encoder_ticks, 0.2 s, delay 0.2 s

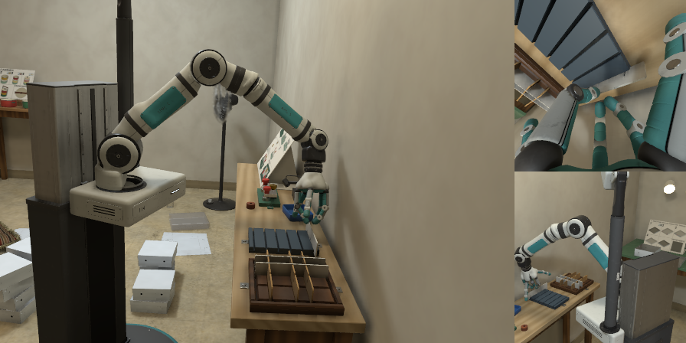R joints -30 38 89 -25 60 23, 609 214 77, 13 -35 -93, 93 36 0, 12, tips 0 -14 147, 112 -36 129, 8 11 146, -9 12 146, -112 -36 129. Torso joints 596. Base. Camera 798 -960 551, -30 92 -27, 94 33 7
1704,2475,3057,1761,2729,2312,12,0,-14,147,112,-36,129,8,11,146,-9,12,146,-112,-36,129,596,0,0,2048

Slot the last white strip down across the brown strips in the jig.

1704,2494,3060,1756,2708,2324,13,0,-14,146,112,-36,129,9,12,146,-9,12,146,-112,-36,129,596,0,0,2048
